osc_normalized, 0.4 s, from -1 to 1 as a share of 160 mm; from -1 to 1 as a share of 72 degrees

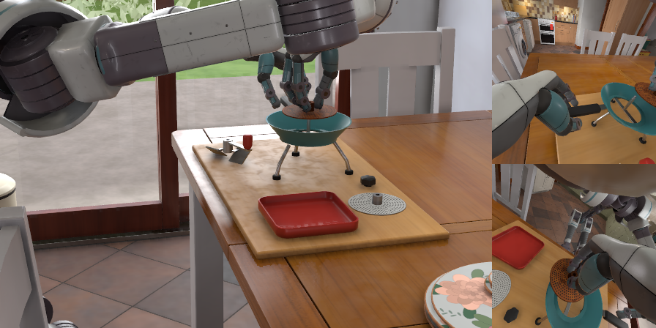R 633 -302 962, 1 0 -100, -93 36 -1, 7, tips 23 44 153, 35 72 155, 9 71 154. L 743 -99 901, -25 -56 -79, -91 41 0, 30, tips 21 -33 153, 30 -83 155, 6 -83 154. Camera -465 -1500 1406, 58 74 -34, 79 -61 1

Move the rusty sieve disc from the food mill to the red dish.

[-0.372, -0.424, 0.002, 0.000, 0.000, 0.000, 1.00, 0.000, 0.000, 0.000, 0.000, 0.000, 0.000, 0.000, 0.000, 0.000, 0.000, 0.001, 0.000, 0.000, 0.000, 0.000, 0.50, 0.000, 0.000, 0.000, 0.000, 0.000, 0.000, 0.000, 0.000, 0.000]
